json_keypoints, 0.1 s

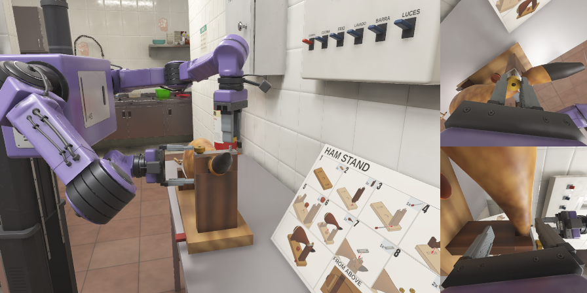R 396 -57 207, 100 2 -1, 0 16 99, 87. L 514 -110 300, 0 0 -100, -55 -84 0, 28. Base. Camera 460 -861 469, 3 97 -25, 100 -3 -1
{"right": {"points": [276.1, -59.2, 207.4, 395.9, -65.0, 153.5, 396.2, -48.2, 259.7]}, "left": {"points": [514.5, -109.3, 420.2, 500.9, -129.9, 300.3, 527.4, -89.4, 300.1]}, "base": [0.0, 0.0, 0.000]}

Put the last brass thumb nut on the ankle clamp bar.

{"right": {"points": [275.9, -59.2, 207.4, 395.7, -65.0, 153.6, 396.0, -48.3, 259.8]}, "left": {"points": [514.6, -109.2, 415.7, 503.8, -125.8, 295.8, 524.6, -93.3, 295.6]}}
